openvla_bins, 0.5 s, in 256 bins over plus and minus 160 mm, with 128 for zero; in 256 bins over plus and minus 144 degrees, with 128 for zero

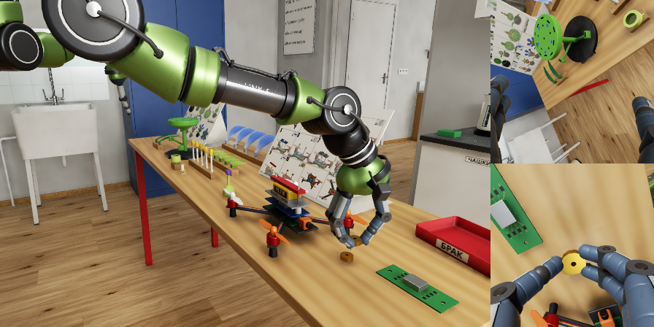R 198 132 592, -2 96 27, -99 2 -14, 16, tips 0 -17 145, 12 15 145, -12 16 146. L -389 -248 1177, 22 48 85, -21 87 -44, 126, tips 0 75 145, 12 -74 147, -12 -74 147. Base. Camera 1148, -1 -96 -27

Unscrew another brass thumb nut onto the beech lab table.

142 170 110 128 132 129 2 128 128 128 128 128 128 128 128 128 128 128 128 128 128 128 255 128 128 128 128 128 128 128 128 128 128 128 128
